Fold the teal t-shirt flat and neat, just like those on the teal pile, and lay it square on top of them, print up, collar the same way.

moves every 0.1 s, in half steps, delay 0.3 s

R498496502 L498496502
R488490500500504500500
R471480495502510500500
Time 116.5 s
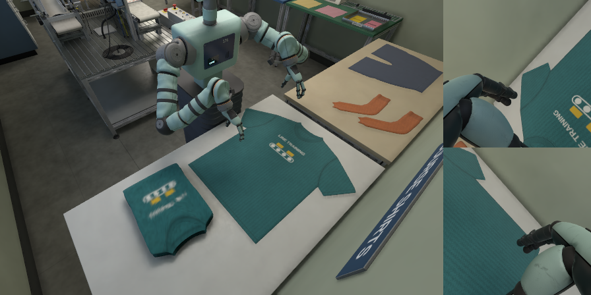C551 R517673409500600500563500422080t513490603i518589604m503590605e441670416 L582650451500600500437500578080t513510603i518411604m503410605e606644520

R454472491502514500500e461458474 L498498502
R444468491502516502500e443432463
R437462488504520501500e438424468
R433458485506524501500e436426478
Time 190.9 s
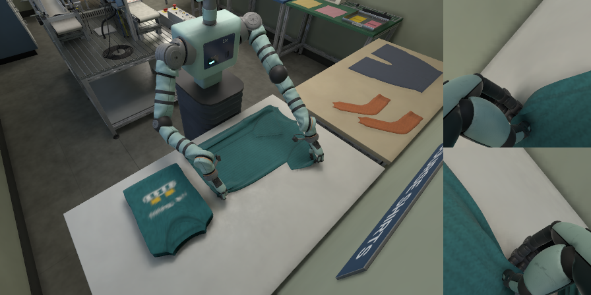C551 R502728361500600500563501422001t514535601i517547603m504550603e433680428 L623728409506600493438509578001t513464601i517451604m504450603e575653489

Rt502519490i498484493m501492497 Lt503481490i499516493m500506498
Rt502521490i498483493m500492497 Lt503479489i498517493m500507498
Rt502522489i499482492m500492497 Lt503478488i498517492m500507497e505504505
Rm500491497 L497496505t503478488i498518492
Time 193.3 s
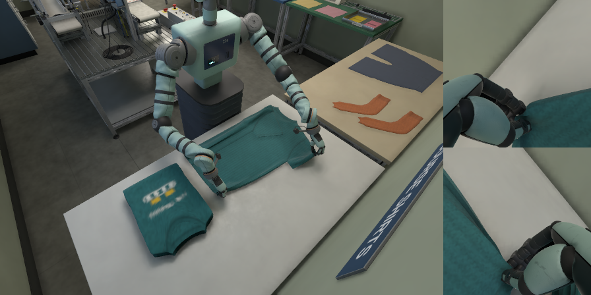C551 R502724361498600503563504423000t514534603i516547605m505546605e433680427 L620715413504600496437506578000t513462603i520452605m504452604e586662504

R495480509 L472450537505500503500
R496482511500500502500 L470450539505500503500e513506526
R494482511 L470452541
R492484512498500498500 L468454542
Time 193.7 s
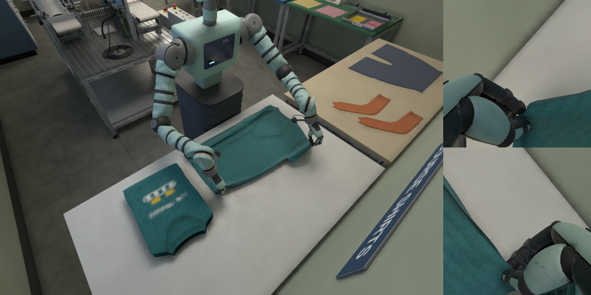C551 R501720362496600506563507423000t514534603i516547605m505546605e432679426 L615704420502600498437503577000t513462603i520452605m504452604e589666512

R492484513497500496500 L468458542
R492484513497500496500 L466466542
R492486512495500497500 L466472542
R492488512 L468476542
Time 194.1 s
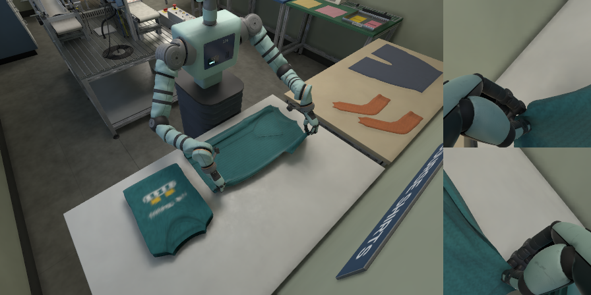C551 R500718364496600505563506423000t514534603i516547605m505546605e430679427 L609695428501600499437501577000t513462603i520452605m504453604e591668519

R494490511498500498500i500478489 L470480539
R494492511498500498500 L473482535
R493492509498500498500 L475482531
R493494509498500498500 L478484528
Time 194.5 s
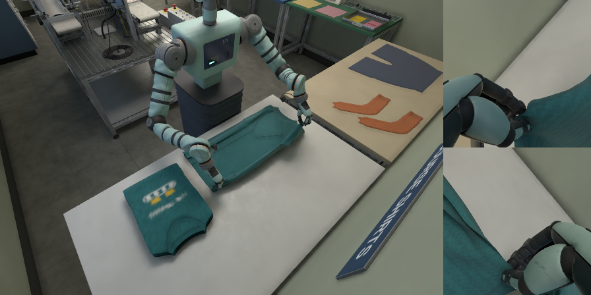C551 R498715366498600502563503422000t514534603i516547605m505546605e426679428 L601688438501600499437501577000t513462603i520452605m504453604e591672525

R495496507498500498500 L485490519
hold
R500496502 L498498502
hold
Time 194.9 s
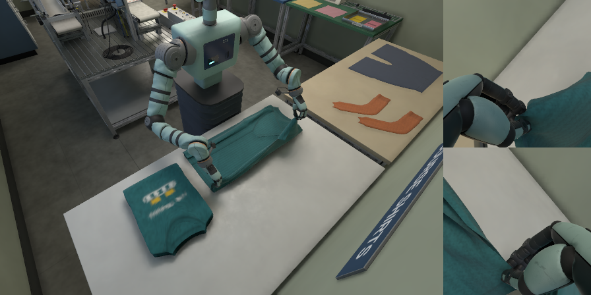C551 R496714368500600500563500422000t514534603i517547605m505546605e424680430 L596685445501600499437501577000t513462603i520452605m504453604e590675529

hold
hold
hold
hold
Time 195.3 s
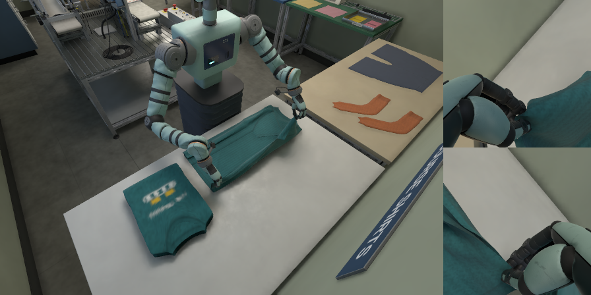C551 R497714368500600500563500422000t514534603i517547605m505546605e424680431 L596685445501600500437500577000t513462603i520452605m504453604e589675529

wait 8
R492496513497500496500 L486502523e501504518
R482496523493500495500 L470510541
R477496530491500495500 L462516551
R477498532493500493500 L460524553
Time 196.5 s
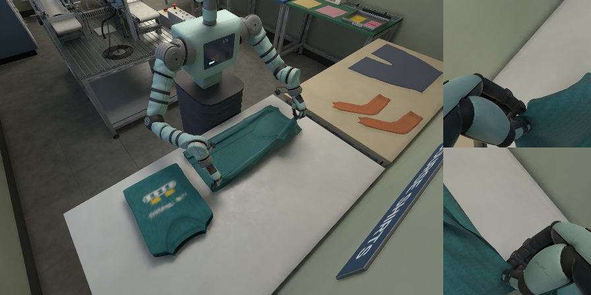C551 R496714368500600500563500422000t514534603i517547605m505546605e424680431 L596685445501600500437500577000t513462603i520452605m504453604e589675529

R477502532493500493500 L462534551
R477506532491500493500 L464542551
R475506533491500493500 L464548551498500500500
R475508535493500493500 L464550549495500497500
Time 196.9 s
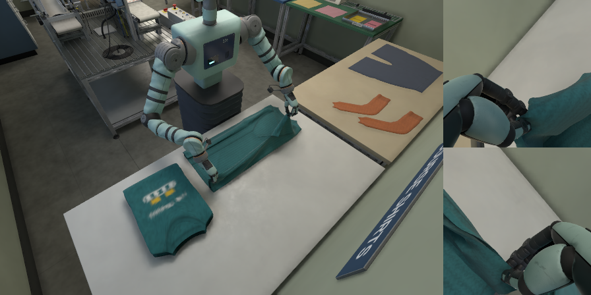C551 R492714374505600495563493423000t514534603i517547605m505546605e417681437 L588689455501600499437501577000t513462603i520452605m504453604e587680538

R475510535493500493500 L465552548493502495500
R477512532491500493500 L467556546491500493500
R479512530491500495500 L468554542490500491500e487500567
R479512530493500495500 L472552539490500491500e490494561
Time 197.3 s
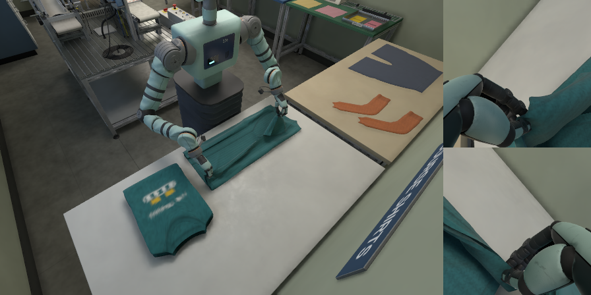C551 R488715379509599489562486423000t514535603i517547606m505547605e409683447 L581698464501600498437502577000t513462603i520452605m504453604e581684552

R480512526495500495500 L475550535491500493500e487494555
R483512521495500495500 L479544530491502495500e487496545
R490506514 L487524518e494498525
L495506507e499500506
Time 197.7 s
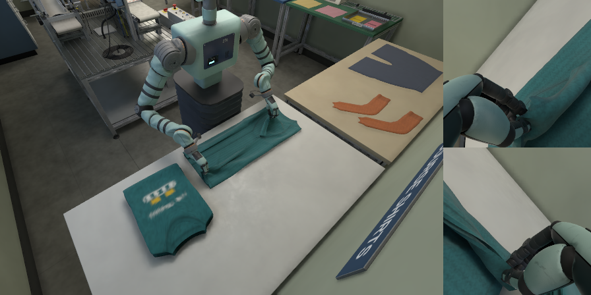C551 R483718386513598483562478424000t514535603i517547606m505547605e404683458 L574711473508599491437512577000t513462603i520452605m504452604e578685566

L500498500500500500500e500498500
Le500498500
hold
hold
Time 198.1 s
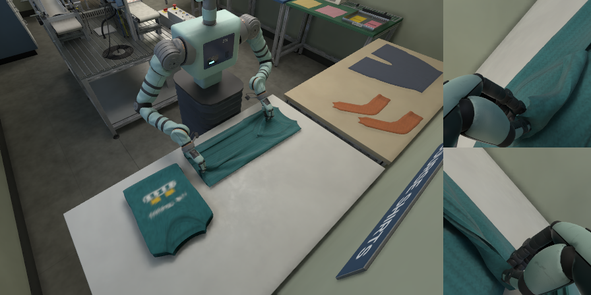C551 R480721390516597480561474425000t514535603i517547606m505547605e402683462 L570718478510599486438517577000t513462603i520452605m504452604e576684573

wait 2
L502498500
hold
L500496500
hold
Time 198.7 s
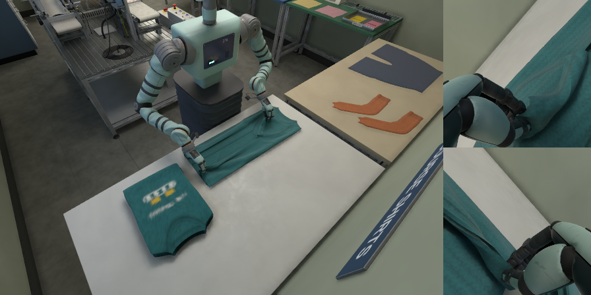C551 R480721390516597480561474425000t514535603i517547606m505547605e402683462 L570718478511599487438517577000t513462603i520452605m504452604e576684572

hold
R500504500495500497500 L500508502493498493500
R500512500491500493500 L499516504488498490500
R500512502491500493500 L497516505488500490500
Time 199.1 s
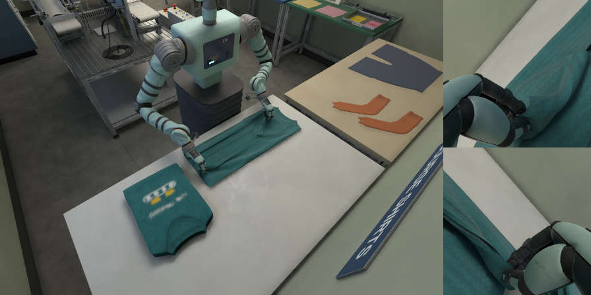C551 R480721390516597480561474425000t514535603i517547606m505547605e402683462 L570718478511599487438517577000t513462603i520452605m504452604e576684572

R498510502493500495500 L497514505488502492500
R500506502495500497500 L496510503491500495500
R500504500 L498506502495500497500
R500500500500500498500t502519491i500484492m499493496 Lt502483491i497516493m500506498
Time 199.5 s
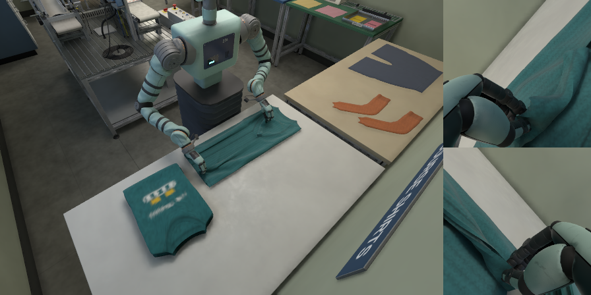C551 R480723389520595475560468426000t514535603i517547606m505547605e402684465 L570721478517597480439526575000t513462602i520452605m504452604e574684575

Rt500505498i500494497m499499498 L500496500t500497499i498506498m500501500
Rt499491502i500506500m499507500 Lt499512502i498495500m499494501
R500494500500500502500t498494502i498503500m499503500 Lt499510502i498498500m499497501
R500492502507500507500t498487502i499509500m499508501 L500494502507500505500t500516502i498492500m499492501
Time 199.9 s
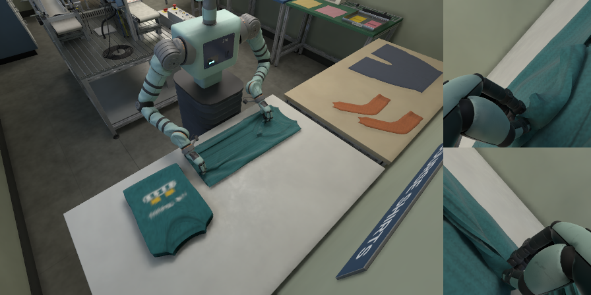C551 R480724389522594474559466427000t514535603i518547606m505547605e402684466 L570723478519595476440531574000t513462602i520452605m504452604e574684576

R498494502516500513500t499495500i500503500m500502500 L501494504514500512500t500506501i499498500m500498501
R493494509521500517500t500492500i500507500m500507500 L493494509519500515500t500507500i500494500m500494500e508502488
R488492516521500517500 L487492516519500515500t500504500i500495500m500495500
R483490521519500515500 L483488521516500513500
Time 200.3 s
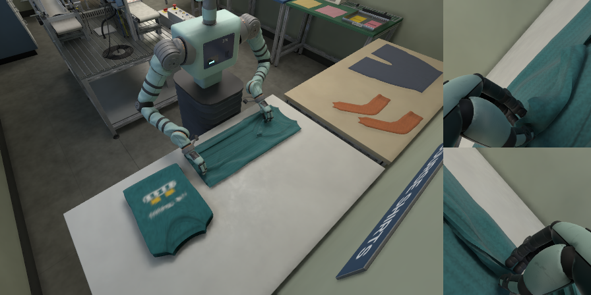C551 R480724389520595476560469426011t513528605i517551605m503552605e402684465 L570723478518596478440528575011t512472604i518449605m503448605e574684576

R482484523516500513500 L483484521514500512500
R485476519514500512500 L485478521514500510500
R490468514514500510500 L488470516514500510500
R495460507509500507500 L495460507
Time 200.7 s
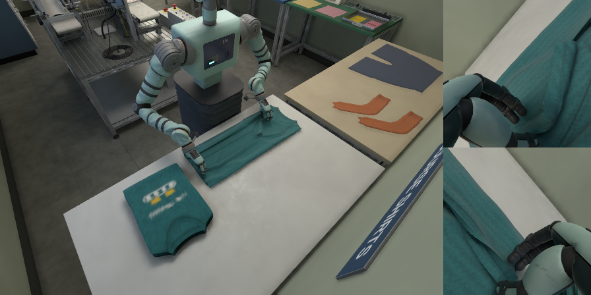C551 R477723393508599490563488423025t513521605i517558605m503558605e401682459 L567721481507599491437511577024t512479605i517442605m503442606e574685574

R498456502 L500456502
R500470500 L500472500e501502492
hold
hold
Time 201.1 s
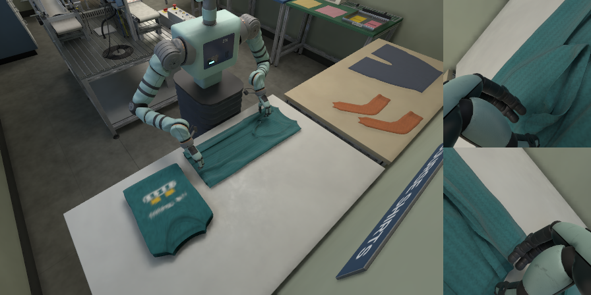C551 R475717396501600500563499422026t513520605i517558605m503559605e399679455 L564715485500600499437500578026t512480605i517441605m503441606e572686573

L500498502
hold
hold
hold
R512498512t500503500i500498500m500498500 L505498493t500496500i500503500m500503500
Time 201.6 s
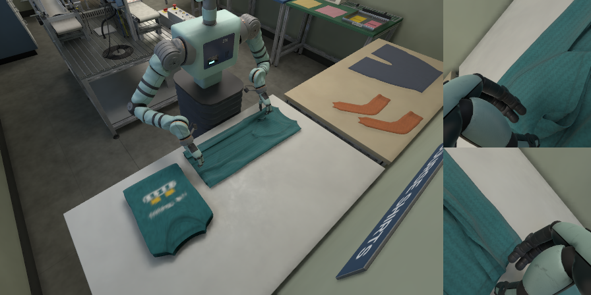C551 R475713396500600500563500422026t513520605i517558605m503559605e398678453 L564712485500600500437500578026t512480605i517441605m503441606e572687572

R526498522500500502500t500504500m500499500 L512498484500500502500t500494499m500502499
R535496529502500502500t501514497i500491498m500496499 L517498479502500502500t501486497i500508498m501504499
R542496534t500501500i500499500m500499500 L520500474502500502500t500498500i500502500m500501500
R547496539502500502500t501510497i500493498m500496499 L523500470502500502500t501493498i500505498m500503499
R552498542502500502500t499496501i500502501m500499500 L523500470502500502500t500505501i500498501m500501500
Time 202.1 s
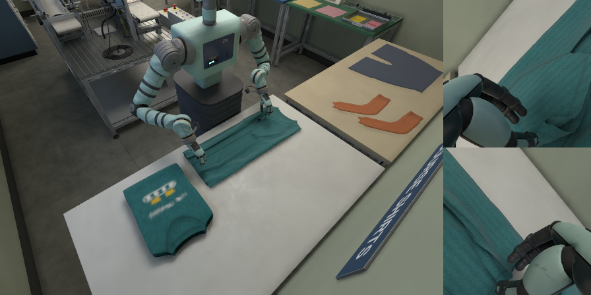C551 R478713399499600500563501422022t513523605i517557605m503558605e400679454 L566712482500600500437499578020t513476604i517444605m503443605e572687571

R552504544502500502500t500503499i500498499 L523510470
R550508546502500502500t499494501i500503501 L520520472500500502500
R548512547502500502500t500496501 L516522477502500502500e515494479
R544516545502500502500 L513524480502500502500e513494482
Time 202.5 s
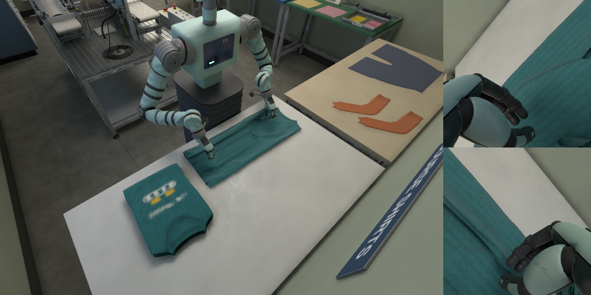C551 R489714408498600502563503422012t513529603i517552605m503555605e408685454 L571713476498600503437497578013t513472603i517447605m503445605e575687564

R533524539502500502500 L506528489
R521530531502500502500 L500526498500500502500
R506528525 L491518510
R496522523502500500500 L487510516
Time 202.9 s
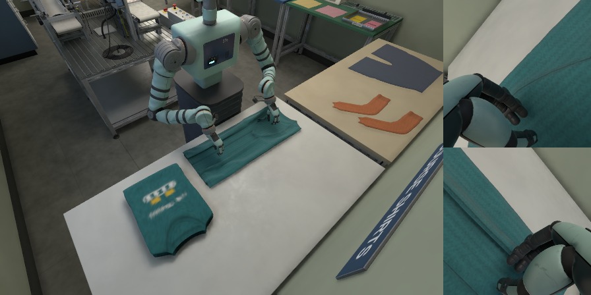C551 R499718418497600504563505422017t513524604i517554605m503555605e418691458 L575719470497600504437495578017t513475604i517445605m504445605e577686559

R488512522 L483502521500500500500
R483502521 L480498524
R483498521 L480498526
R485496521 L480498526
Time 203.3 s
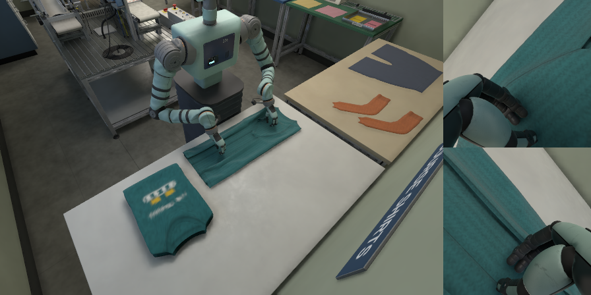C551 R500724423496600505562507422018t513524604i517554605m503555605e419692462 L573723472496600505437494578017t513475604i517445605m504445605e576687561

R483498519 L480498526
R483498519 L480498526e495500519
R483498521 L482498523e495498519
R485498521 L482498523e489500520
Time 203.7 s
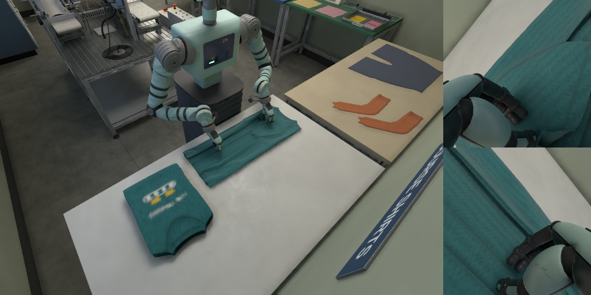C551 R497724427496600505563506422018t513524604i517554605m503555605e415691466 L568723478496600505437494578017t513475604i517445605m504445605e574687565

R485496521 L480496526e489498520
R483498521 L480498526
R483498519 L480498524
R483498519 L480498526
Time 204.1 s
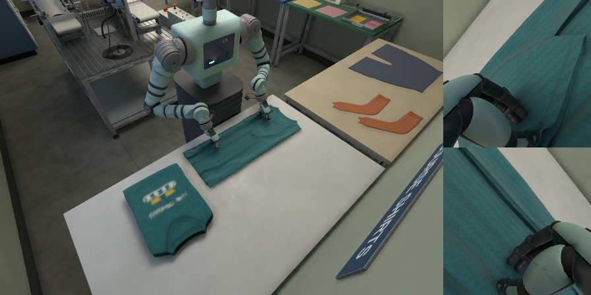C551 R494724431496600505563506422018t513524604i517554605m503555605e411690470 L565723482496600505437494578017t513475604i517445605m504445605e572687570

R485498519 L482498525
R485498521 L482498523
R485498521 L480498524
R485498519 L480498524
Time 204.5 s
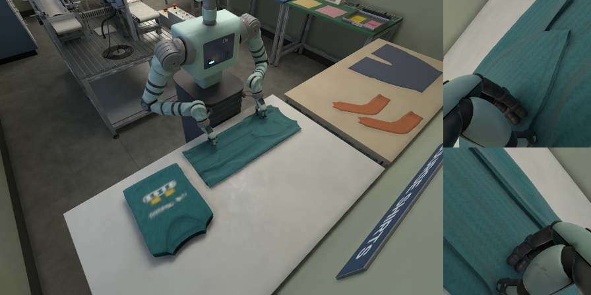C551 R490724436496600505563506422018t513524604i517554605m503555605e407688473 L560723488496600505437494578017t513475604i517445605m504445605e569687575

R485498519 L480498524e493494519
R485498519502500502500 L484496523502500502500e495494517
R488490514505500505500 L487492518507500505500e491500508
R493482509509500507500 L493484509509500507500
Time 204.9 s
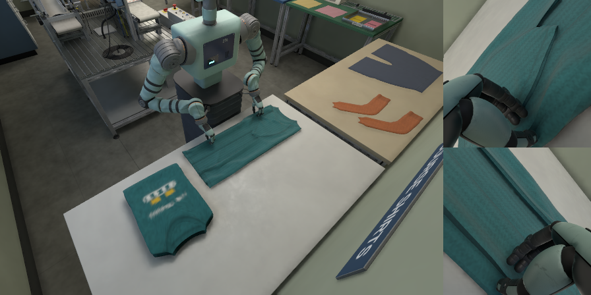C551 R486724440496600505563506422018t513524604i517554605m503555605e403686477 L555723494496600505437494578017t513475604i517445605m504445605e566686580

R498474500514500510500 L500474500514500510500
R505466493516500512500 L505466493516500512500
R517464479510500509500 L515464479510500509500
R529466465 L527466465
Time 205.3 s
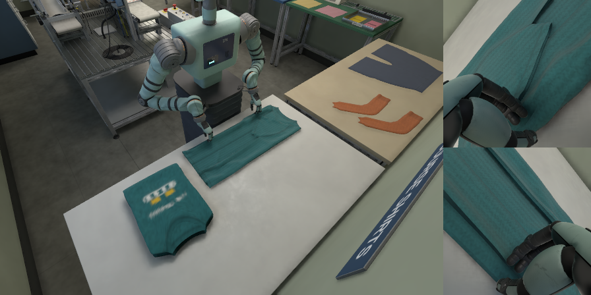C551 R484722443492599510562513423018t513524604i517554605m503555605e402685479 L553721497492599510437487577017t513475604i517445605m504445605e564686582

R535472456498500500500 L535472456498500498500
R537478455495500497500 L537478453495500495500e523504454
R524486472495500497500 L523486470
R507494491
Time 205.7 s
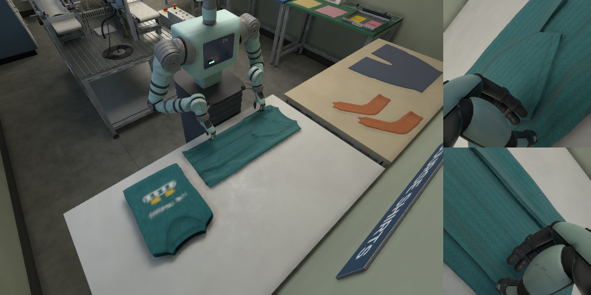C551 R488715438488598516562520424018t513524604i517554605m503555605e414691477 L557714492487598515438480576017t513475604i517445605m504445605e562690574

hold
hold
hold
hold
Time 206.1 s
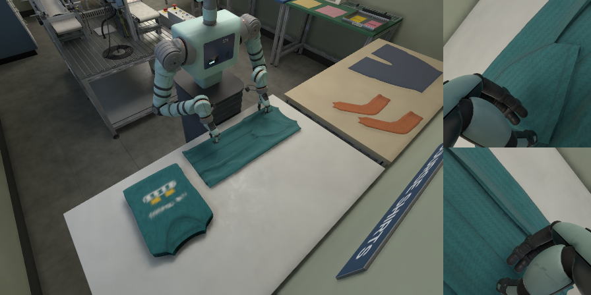C551 R492713433489598514562518423018t513524604i517554605m503555605e420694472 L562712486489598514438482576017t513475604i517445605m504445605e565691567

R500500498
hold
hold
hold
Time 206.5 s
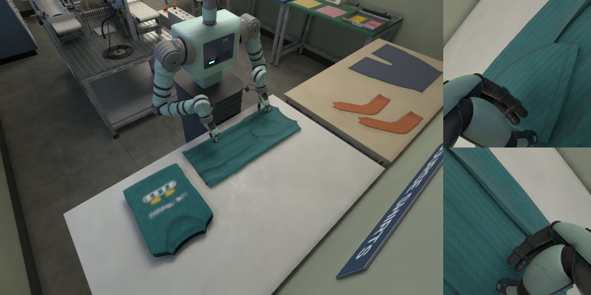C551 R492713433489599513562517423018t513524604i517554605m503555605e420694472 L561712487489598513438483577017t513475604i517445605m504445605e565691567

B499497500
B498487500
B496474500
B494461500
R487500494 B492451500
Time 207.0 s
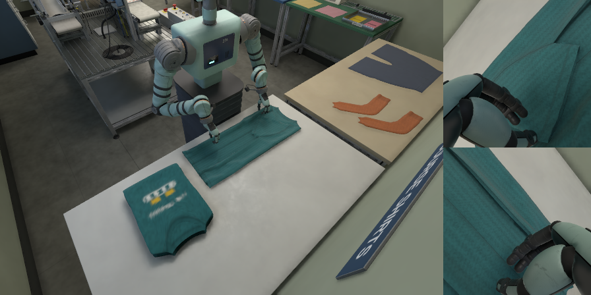C551 R492713433489599513562517423018t513524604i517554605m503555605e419694472 L561712487489598513438483577017t513475604i517445605m504445605e564691567

B491445500
B491442500
B491442500
B491446500
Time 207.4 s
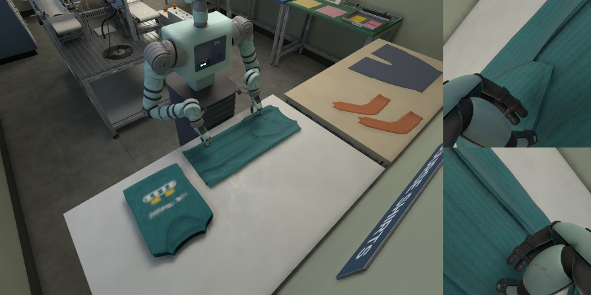C551 R481713426489598513562517423018t513524604i517554605m503555605e405693463 L550712480489598513438483577017t513475604i517445605m504445605e550691558

B493454500
B495465500
B496477500
hold
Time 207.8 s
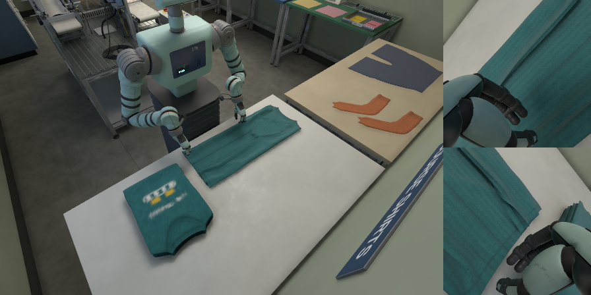C551 R455713411489599513562517423018t513524604i517554605m503555605e383694451 L524712465489598514438483576017t513475604i517445605m504445605e528691546

hold
hold
hold
hold
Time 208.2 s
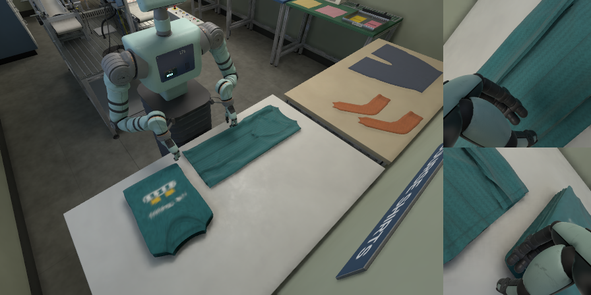C551 R445713406490599514562517423018t513524604i517554605m503555605e374694445 L514712460489598514438483576017t513475604i517445605m504445605e519691541

hold
hold
hold
hold
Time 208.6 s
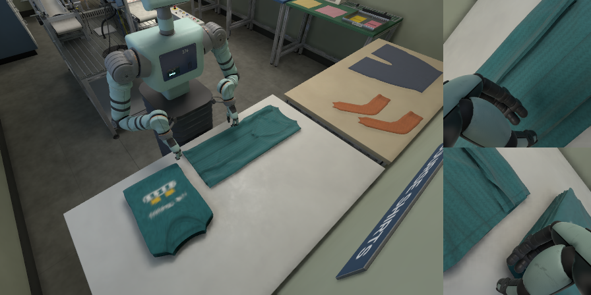C551 R447713406489599513562517423018t513524604i517554605m503555605e374694445 L516712461489598513438483577017t513475604i517445605m504445605e519691541

L502498502
Rt500498500i500502500m500501500 L500496498t500502500i500499500m500499500
R500494498500494500500 L502494489500506500500
R502492498500488498500t500497500i500503500m500503500 L507490481498512500500t500503500i500497500m500497500
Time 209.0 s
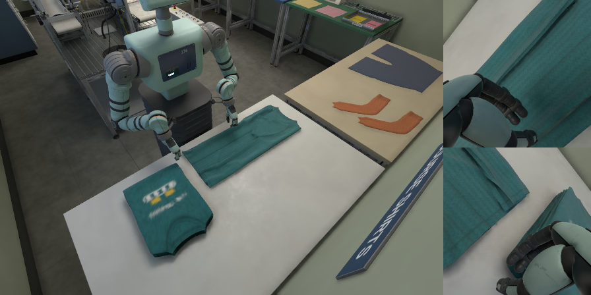C551 R446713406489599513562517423018t513524604i517554605m503555605e374694445 L515712460489598513438483577017t513475604i517445605m504445605e519691541

R504490497500484498500 L510488474498516500500t500503500
R506490497500482498500t500497500i500503500m500503500 L511488472498518500500t500503500
R506490497500480498500 L513486467496520501500t500503500i500498500m500498500
R508488499499478496500t500497500i500502500m500502500 L512486462496522501500i500498500m500498500
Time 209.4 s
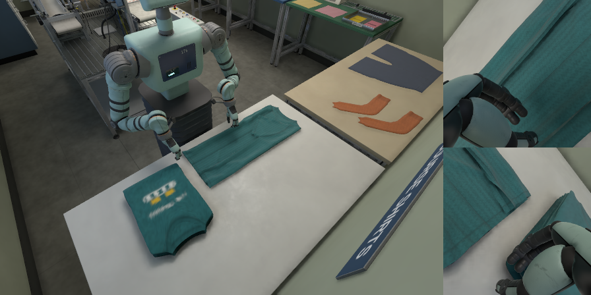C551 R447712406489599513565517426021t513522604i517556605m503556605e374693444 L516711458489599513442483579020t513477604i517444605m504444605e521691539

R510488500499476496500t500497500i500503500m500503500 L509486458496524501500t500503500i500497500m500497500
R510488500500474498500 L507486454496526501500
R512490502501472496500t500497500i500503500m500503500 L504486451496528501500t500504500i500496500m500496500
R513492504501470496500 L503486447496530499500t500502500i500498500m500498500
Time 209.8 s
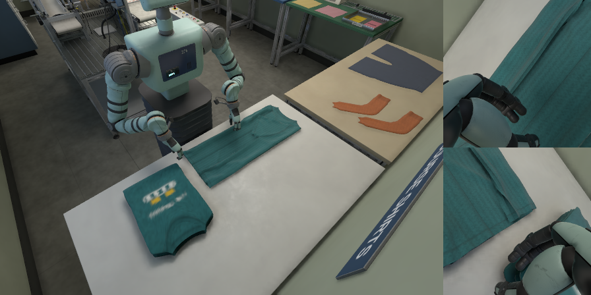C551 R448710405489599511576515437027t513520604i517559605m503559605e372692439 L519709450491599513455484588026t513480604i517441606m504441605e528689533

R515490504499470496500t500496500i500503500m500503500 L501488445496530499500t500504500i500496500m500496500
R515492506499468496500t500497500 L497490444494532501500i500498500m500498500
R515494508499468496500t500496500i500504500m500504500 L490492443494532501500t500504500i500496500m500496500
R516496510499466494500t500498500i500502500m500502500 L488492439494532501500i500498500m500498500
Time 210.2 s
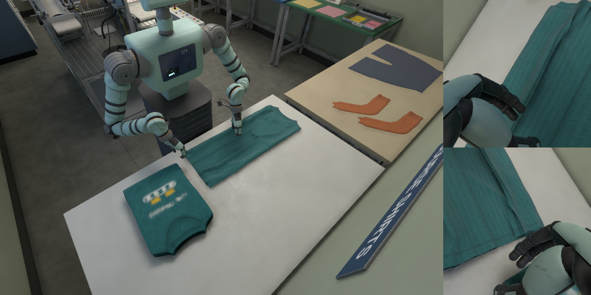C551 R451709406489599508588513455033t512517604i517562605m503562605e371690432 L521707439494599512475487596033t513483604i517438606m503438605e534685523

R516496510501466494500t500497500i500503500m500504500 L486494440494534501500t500504500i500497500m500497500
R516498510501466496500m500502500 L480496440494536501500t500502500
R518500509499466496500t500496500i500504500m500504500 L476498441494536501500t500504500i500496500m500496500
R518502511499466496500t500498500i500502500m500502500e513498482 L476500441494534501500t500502500i500498500m500498500
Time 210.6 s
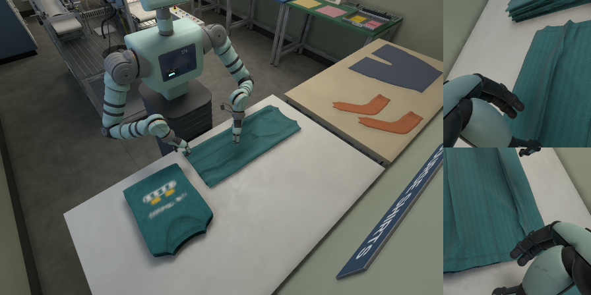C551 R455708406490599505596511475039t512513604i517565605m503565605e371688426 L520706427496599511496489599039t512486604i517435606m503435605e538682512

R516502512499466496500t500496500i500504500m500504500e513498484 L474502443494534501500t500504500i500496500m500496500
R514502512501466496500i500502500m500502500e511496482 L471504446494534501500t500502500i500498500m500498500
R514502510501466494500t501496500i500504500m500504500e513496482 L469504448496532501500t501504500i500496500m500496500
R512504510499468496500i500502500m500502500e513498484 L467506451496532501500t501502500i500498500m500498500
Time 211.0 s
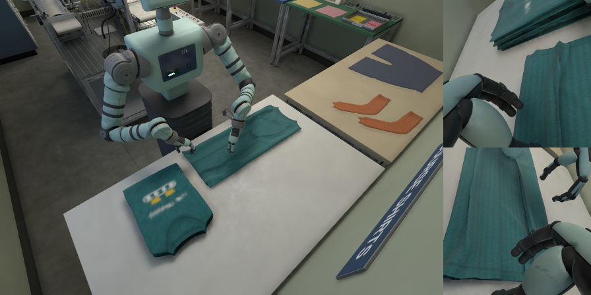C551 R459708408492600503600508501045t512510604i517568605m503569605e373687420 L516706413498600508523492597046t512490604i518432606m503431605e538678499

R512504510499470496500t500496500i500504500m500504500 L468508455494530501500t500504500i500496500m500496500
R512504510499470496500t500498500i500502500m500502500 L469508459494528501500i500498500m500498500
R512506510499472496500t500496500i500503500m500503500 L467508463494528499500t500504500i500497500m500497500
R510506509499474496500i500502500 L468508465494528499500i500498500m500498500e484472454
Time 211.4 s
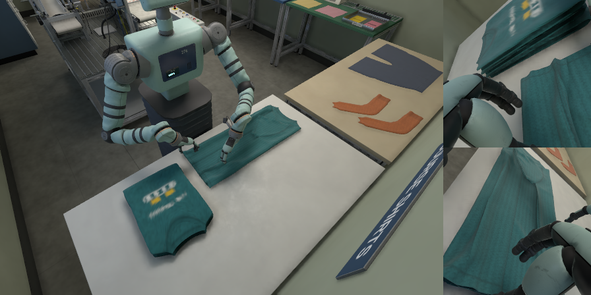C551 R462710410496600501595504530053t513507604i518572605m503573605e376686416 L509707399500600505550495587053t513493604i518428606m503428605e535674487

R508506509499476496500t500498500 L470508468496524501500e485472456
R507506507500478498500 L473508474496522501500
R507504507500482498500 L472508478498518500500
R505504507500488498500 L474508480498512500500
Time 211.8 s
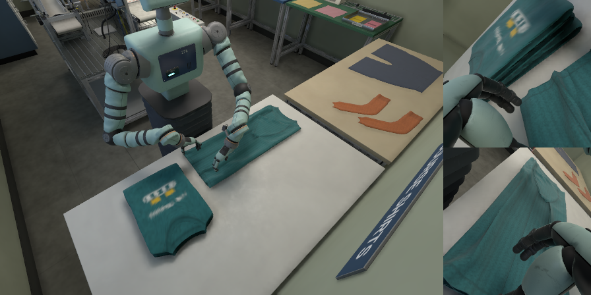C551 R465712412499600500586501551060t513503605i518575605m503576605e379686413 L502710390500600502568498573060t513497604i518425606m503425605e530669476

R505504507500494500500 L477508486
R505504505 L480506491
L489502496
L496498501
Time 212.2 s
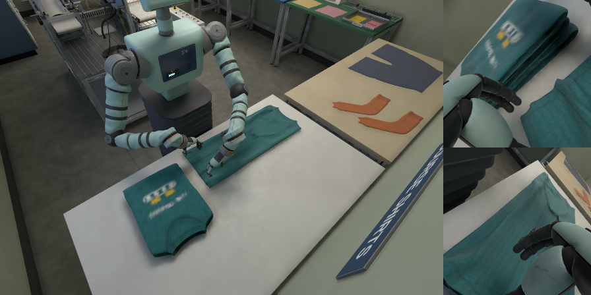C551 R466714413500600500578500562061t513502605i518576605m503576605e381686411 L496713384500600501577500563061t513498604i518424606m503424605e524666468

hold
hold
hold
hold
